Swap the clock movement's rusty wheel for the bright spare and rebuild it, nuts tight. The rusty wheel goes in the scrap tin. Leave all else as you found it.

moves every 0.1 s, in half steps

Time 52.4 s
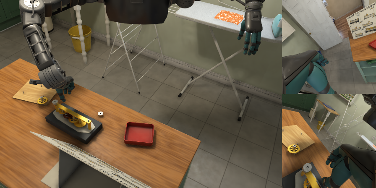C542 R418688454500600500516500599036t515521624i524573625m506572625r490540566e386612503 L611629476500600499504501600096t515512623i521394624m504394625r487393622e633586589

R466496498500592500500e455504537
R466496498500592498500
R466496498500592498500
R466498500500592500500
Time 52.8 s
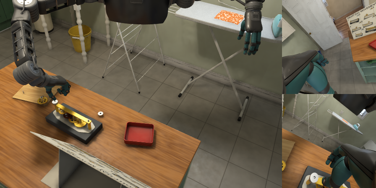C542 R411688453500600501573499568036t515521624i524573625m506572625r490540566e376613512 L611629476499600499504501600096t515512623i521394624m504394625r487393622e633586589

R466496498500590500500
R470498498500580500500
R476498499500568500500
R486498500500542498500
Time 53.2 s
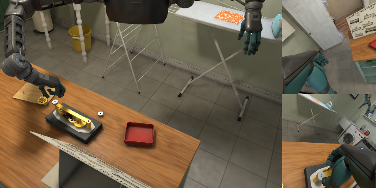C542 R405687453500600501598500521036t515521624i524573625m506572625r490540566e367613525 L611629476499600499504501600096t515512623i521394624m504394625r487393622e633586589

R494498499498518498500
hold
hold
hold
hold
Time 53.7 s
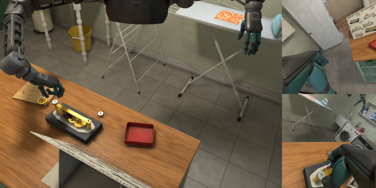C542 R405687453501600500599499517036t515521624i524573625m506572625r490540566e365613527 L611629476500600499504501600096t515512623i521394624m504394625r487393622e633586589

R500516502t500501500i500499500
R498532504t500506499i499497499m500497499r500500499
R498540504t500503500i499498500m500499500r500500501
R498538500t500509498i499496499m500496499r500500498
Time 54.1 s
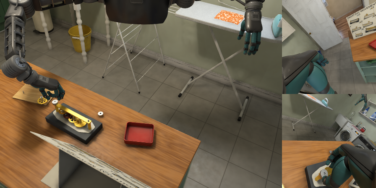C542 R405692453501600501598499517030t515525623i523570625m506570624r490540566e366615527 L611629476500600499504501600096t515512623i521394624m504394625r487393622e633586589

R500534500500500502500t500501500i500500501m501500500r500500501
R500526500t500506499i500497499m500497499r500500498
R500516500t500500502i501497501m500497501r500500501
hold
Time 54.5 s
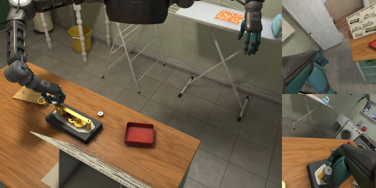C542 R404698453500600501598500517023t515529623i523567625m506567624r490540565e366617526 L611629476500600499504501600096t515512623i521394624m504394625r487393622e633586589

Rt500494501i500497501m500497501
Rt500495500i500495500m500496500
Rt500506499i500497499m500498499
Rt501516497i499495498m500496498r500500498
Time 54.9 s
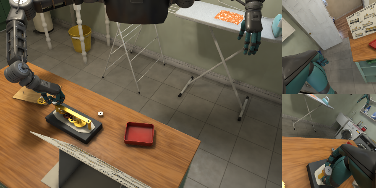C542 R405698453500600500598500517023t515526624i524564626m506564625r490540566e366617526 L611629476500600499504501600096t515512623i521394624m504394625r487393622e633586589

Rt502521494i499492497m500493497r500500497
Rr500500497
Ri499491497m500491497r500500497
R502498500500494500500r500500497
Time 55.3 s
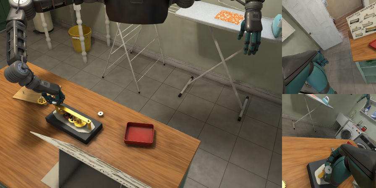C542 R404698453500600500598500517018t515531624i524563625m506565625r490540562e366617526 L611629476500600499504501600096t515512623i521394624m504394625r487393622e633586589

R502498500500468500500r500500497
R500498500500436500500r500501497
R500498500500406500500
R500500500500386500500t501517495r500501497e561500425
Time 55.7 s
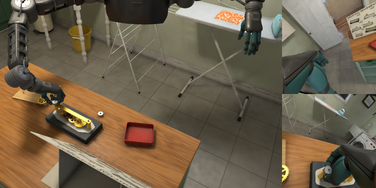C542 R405698453500600500584500555018t516531624i524563625m506564625r490541558e372618517 L611629476500600499504501600096t515512623i521394624m504394625r487393622e633586589

R502500500500378502500
R502498500500376502500
R502498500500376502500t500517495i498492498m499493497r500501499
R500500500500376502500
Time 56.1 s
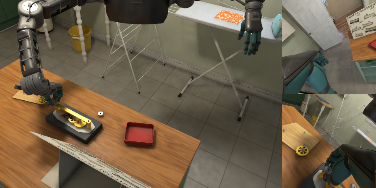C542 R405698453501600499512501599018t516530624i524563625m506563625r490542556e383617506 L611629476500600499504501600096t515512623i521394624m504394625r487393622e633585589

R500500502500376504500e516472484
R502500502500376504500
R500500502500376502500
R500500502500376500500
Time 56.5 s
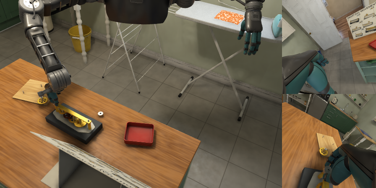C542 R405698453500600500431501573018t516531624i524563625m505563625r490543556e384612505 L611629476500600499504501600096t515512623i521394624m504394625r487393622e633585589

R500500504500376500500
R498500504500376502500e459464541
R498500504500376500500e442484562
R500502504500376500500e432508578
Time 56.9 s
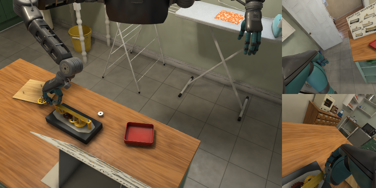C542 R405698453500600500400500493018t516530624i524563625m505563625r490543556e376606513 L611629476500600499504501600096t515512623i521394624m504394625r487393622e633585589

R498500504498376498500
R498500504498376498500e428518610
R498500504498374498500t499517494r500501500
R498500504498378500500
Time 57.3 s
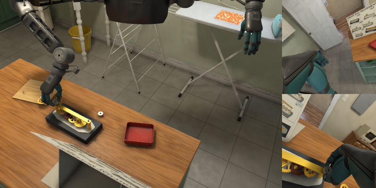C542 R405698453501600501442501419018t516531624i524563625m505563624r490543556e362610533 L611628476500600499504501600096t515512623i521394624m504394625r487393622e633585589

R498500502498392498500e465520590 Le500500500
R498500502498414498500t498513496i499493498m500495498
R498500502498448498500t499504499i500498499m500498499
R498500500498478498500t500499500i500501500m500501500
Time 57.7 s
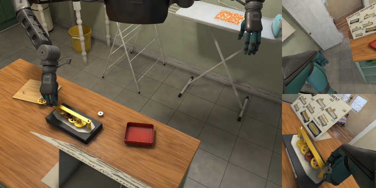C542 R405698454500600501499501400018t516531624i524564625m505564625r490543556e358612546 L611629476500600499504501600096t515512623i521394624m504394625r487393622e633585589

R498500500t500497500i500503500m500503500
Rt500495500i500505500m500505500
hold
Rm500502500r500499501
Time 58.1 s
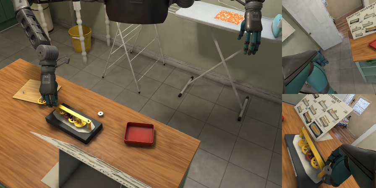C542 R405698454501600501502501400028t516526624i524569625m505569625r490543556e357612547 L611629476500600499504501600096t515512623i521394624m504394625r487393622e633585589

Rt499498500r500498505
Rr500499505
R502500500500516500500m501501500r500499505
R502500500500548500500r500499505
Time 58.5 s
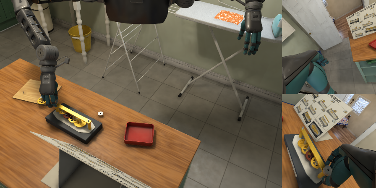C542 R405698454501600501498501400030t515524624i524570625m506569625r490542561e357612546 L611629476500600499504501600096t515512623i521394624m504394625r487393622e633585589

R504500500500580500500r500499504
R504500498500604500500r500499503e527502425
R502500498500618500500
R502498498500624502500e551502395
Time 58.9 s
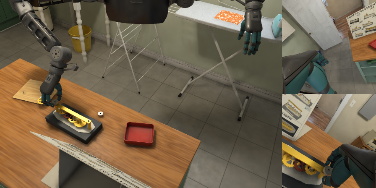C542 R405698453502600500436501423031t515524624i524570625m506570625r490540566e362613533 L611629476500600499504501600096t515512623i521394624m504394625r487393622e633585589

R502500500502624502500
R502500498502624502500
R500500498502624500500
R502500500502624500500e556524436
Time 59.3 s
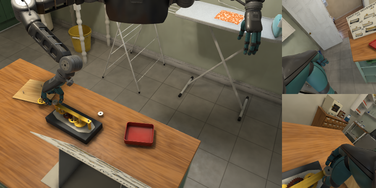C542 R405698453501600499400501501031t515524624i524570625m506570625r490540566e374616516 L611629476500600500504500600096t515512623i521394624m504394625r487393622e633585589

R502500500502624500500
R500500500502624500500e546512455
R500500500502624500500e539496462
R498498498502622500500e527494475
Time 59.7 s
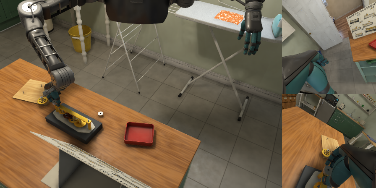C542 R405698453500600499437500578031t515524624i524570625m506570625r490540566e383618507 L611629476500600500504500600096t515512623i521394624m504394625r487393622e633585589

R498498498500622500500
R498500500500622498500
R498502502500624498500
R498500500500624498500
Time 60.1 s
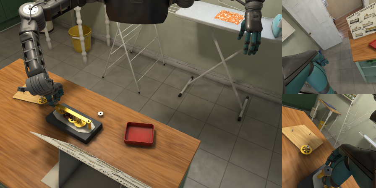C542 R405698453500600500520500598031t515524624i524570625m506570625r490540566e382621507 L611629476500600499504501600096t515512623i521394624m504394625r487393622e633585589

R498500502500622500500
R498500502500622500500
R498500502500614498500t500504500i500495500m500496500
R498500502500598498500
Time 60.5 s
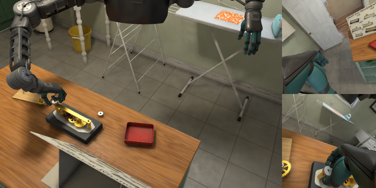C542 R405698453500600501587500549029t515525624i524569625m506569625r490540566e371623519 L611629476499600499504501600096t515512623i521394624m504394625r487393622e633585589

R500500502500568498500t500504500i500495500m500496500
R500500500498536500500t500503500i500496500m500496500
R500500500498496500500t500499500m500496500
R500500500498456500500t500503499i499498499m500499500
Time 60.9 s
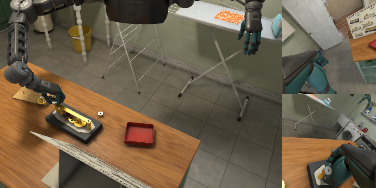C542 R405697453500600501597500522022t515527624i524564626m506565625r490540566e367622526 L611629476500600499504501600096t515512623i521394624m504394625r487393622e633585589

R500500498498420500500t501511497i499495498m500497498r500500498
R500500498500394500500t501518495i498493497m500495497r500500497
R502500498500380502500i499492497m499494497r500500497e561496427
R502500498500376502500i499491498m499493498r500500497
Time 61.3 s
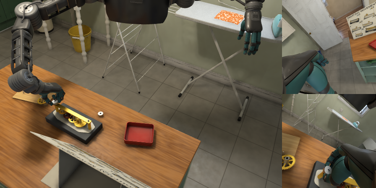C542 R405698453500600500562500579018t516530624i524563625m506563624r490540563e377623513 L611629476500600499504501600096t515512623i521394624m504394625r487393622e633585589

R502500500500376502500r500500497
R504500500500376502500r500500497
R502500500500374502500i498491497r500501497
R502500500500374502500e507474489
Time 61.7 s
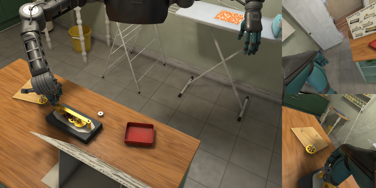C542 R405698453500600500479501598018t516530624i524563625m505563624r490541559e383621506 L611629476500600499504501600096t515512623i521394624m504394625r487393622e633585589

R502500500500374502500
R502500500500374502500t499516495r500501498
R502500502500376500500
R502500502500376500500
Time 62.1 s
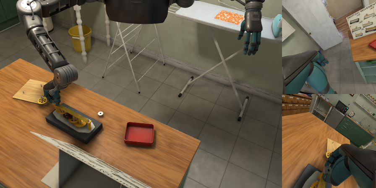C542 R405698453500600500411500546018t516530624i524563625m505563625r490542557e380615509 L611629476500600499504501600096t515512623i521394624m504394625r487393622e633585589

R500500502500376500500r500501499
R500500502500374500500e446472560
R500500502500376500500
R500500502498376500500
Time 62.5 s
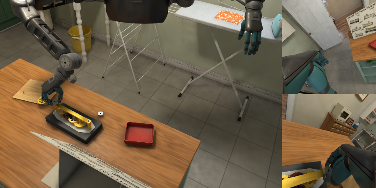C542 R405698453500600501408501461018t515530624i524563625m505563625r490543556e370610520 L611628476500600499504501600096t515512623i521394624m504394625r487393622e633584589

R502502504498376498500
R500500504498374498500e446512612
R500500502498384500500
R500500502498400500500e475516578
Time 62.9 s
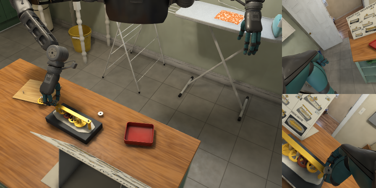C542 R405698453500600501469501405018t515530624i524563625m505563625r490543556e359611540 L611629476499600499504501600096t515512623i521394624m504394625r487393622e633585589

R500500502498430498500t499508498i499496499m500497499
R500500502498464498500t501500500i500499500m500499500
Rt500498500i500502500m500502500
Rt500496500i500504500m500504500
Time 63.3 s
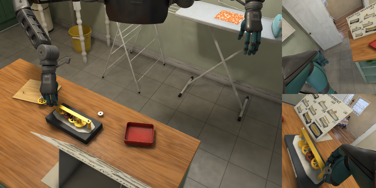C542 R405697453500600500501500400021t516529624i524564625m505564625r490543556e357612547 L611629476500600499504501600096t515512623i521394624m504394625r487393622e633585589

Rt500496500m500504500
hold
Rt500498500i500502500m500502500r500499504
R498500500500516500500i500502500m501501500r500498506
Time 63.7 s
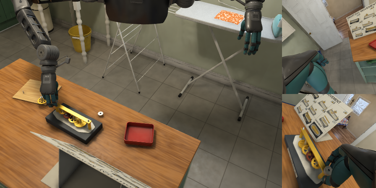C542 R405698454501600500501500400028t515525624i524568625m505568625r490542557e357612547 L611629476500600499504501600096t515512623i521394624m504394625r487393622e633585589

R498500500500546500500m501501500r500497507
R500500498502580500500r500499505
R502500496500606500500m500501500r500500504
R502500496500618500500
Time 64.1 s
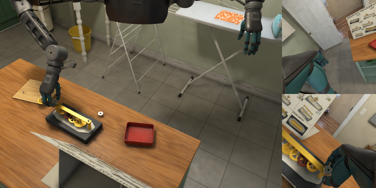C542 R405698453501600501453501412030t515525624i524569625m506569625r490540564e360613538 L611629476500600499504501600096t515512623i521394624m504394625r487393622e633585589

R502500498500624502500e551504395
R502500500502624502500
R502498498502624502500
R502500500502624500500
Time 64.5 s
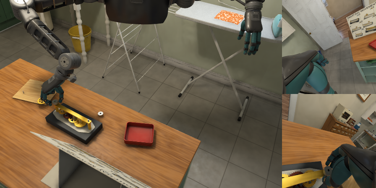C542 R405698453501600500402501480030t515524624i524569625m506570625r490540566e371615519 L611629476500600500504501600096t515512623i521394624m504394625r487393622e633585589

R502500498502624500500
R500500498502624500500e551520448
R500500498502624500500e546500455
R500498498502624500500e539490462
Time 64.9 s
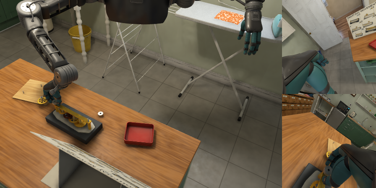C542 R405698453501600500422501563030t515524624i524569625m506570625r490540566e381619508 L611629476500600500504501600096t515512623i521394624m504394625r487393622e633585589

R500498498502624500500
R498498500500622500500
R498500502500622500500
R498502500500622500500
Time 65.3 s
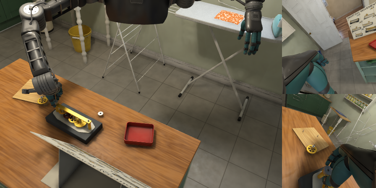C542 R405698453500600500499500600030t515524624i524569625m506570625r490540566e383621506 L611629476500600499504501600096t515512623i521394624m504394625r487393622e633586589

R498502500500622498500e466510534
R498500502500622498500
R498500502500624500500
R498500502500614500500t500504500i500495500m500495500
